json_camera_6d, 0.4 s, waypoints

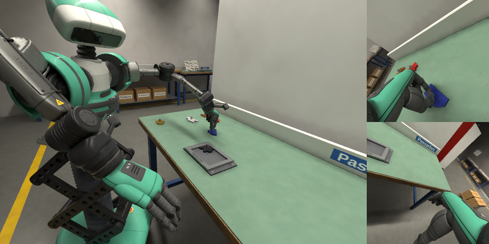R -77 191 353, -3 93 38, 100 5 -3, 96, tips 15 -12 123, 21 106 124, 4 106 125, -13 107 122, -28 104 102. L 172 36 976, -3 92 39, -53 31 -79, 3, tips 15 -32 125, 16 -57 126, 7 -44 69, -10 -41 61, -21 -40 55. Base. Camera 424, 3 -93 -38
{"right": {"position": [-0.077, 0.191, 0.353], "rotation": [0.044, -0.376, 0.926, 0.998, 0.047, -0.028], "gripper": 0.096, "thumb": [0.015, -0.012, 0.123], "index": [0.021, 0.106, 0.124], "middle": [0.004, 0.106, 0.125], "ring": [-0.013, 0.107, 0.122], "little": [-0.028, 0.104, 0.102]}, "left": {"position": [0.172, 0.036, 0.976], "rotation": [0.847, 0.227, -0.481, -0.531, 0.313, -0.787], "gripper": 0.003, "thumb": [0.015, -0.032, 0.125], "index": [0.016, -0.057, 0.126], "middle": [0.007, -0.044, 0.069], "ring": [-0.010, -0.041, 0.061], "little": [-0.021, -0.040, 0.055]}, "base": [0.000, 0.000, 0.000]}

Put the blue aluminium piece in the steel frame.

{"right": {"position": [-0.077, 0.191, 0.353], "rotation": [0.044, -0.376, 0.926, 0.998, 0.047, -0.029], "gripper": 0.096, "thumb": [0.015, -0.012, 0.123], "index": [0.021, 0.106, 0.124], "middle": [0.004, 0.106, 0.125], "ring": [-0.013, 0.107, 0.122], "little": [-0.028, 0.104, 0.102]}, "left": {"position": [0.172, -0.003, 0.938], "rotation": [0.787, 0.257, -0.562, -0.617, 0.287, -0.733], "gripper": 0.000, "thumb": [0.016, -0.038, 0.123], "index": [0.017, -0.051, 0.123], "middle": [0.007, -0.044, 0.067], "ring": [-0.010, -0.041, 0.061], "little": [-0.021, -0.040, 0.054]}, "base": [0.000, 0.000, 0.000]}
